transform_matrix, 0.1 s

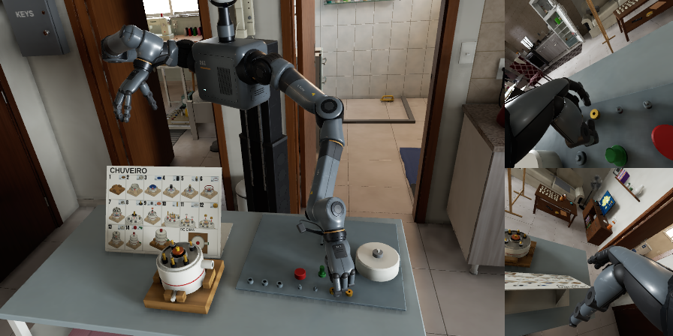R 504 24 1291, 0 0 -100, 100 0 0, 96, tips 17 -13 122, 29 106 123, 6 107 125, -18 107 121. L 423 725 865, 0 0 -100, -63 -78 0, 16, tips 17 -24 107, 26 -69 109, 6 -44 75, -13 -41 67. Camera 1138 1142 1717, -63 -61 -48, -66 74 -8
right matrix: 0.000 1.000 0.000 0.504 1.000 0.000 0.000 0.024 0.000 0.000 -1.000 1.291; gripper: 0.096; thumb: 0.017 -0.013 0.122; index: 0.029 0.106 0.123; middle: 0.006 0.107 0.125; ring: -0.018 0.107 0.121
left matrix: 0.778 -0.629 0.003 0.423 -0.629 -0.778 0.000 0.725 0.003 -0.002 -1.000 0.865; gripper: 0.016; thumb: 0.017 -0.024 0.107; index: 0.026 -0.069 0.109; middle: 0.006 -0.044 0.075; ring: -0.013 -0.041 0.067

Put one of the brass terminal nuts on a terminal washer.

right matrix: -0.001 1.000 0.000 0.505 1.000 0.001 0.000 0.024 0.000 0.000 -1.000 1.291
left matrix: 0.773 -0.634 0.004 0.427 -0.634 -0.773 0.000 0.724 0.003 -0.003 -1.000 0.851; index: 0.026 -0.068 0.108; ring: -0.013 -0.041 0.066
